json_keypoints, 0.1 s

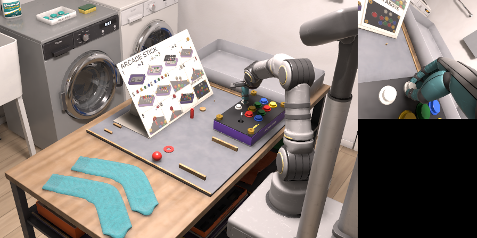R 432 -339 79, 1 -4 -100, 60 -80 4, 12, tips 13 26 105, 18 51 106, 3 49 104. Base. Camera -305 1063 1023, 50 -66 -55, -79 -61 1
{"arm": {"points": [431.4, -334.3, 199.1, 422.9, -326.7, 78.6, 441.8, -352.0, 79.8], "thumb": [13.4, 26.0, 104.8], "index": [17.9, 50.9, 106.3], "middle": [3.2, 49.5, 104.3]}, "base": [0.0, 0.0, 0.000]}

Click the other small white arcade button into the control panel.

{"arm": {"points": [430.3, -333.9, 182.4, 425.4, -330.8, 62.1, 437.4, -347.0, 62.8], "thumb": [16.0, 40.3, 100.6], "index": [17.0, 39.3, 102.2], "middle": [3.4, 46.2, 102.9]}, "base": [0.0, -0.1, 0.000]}
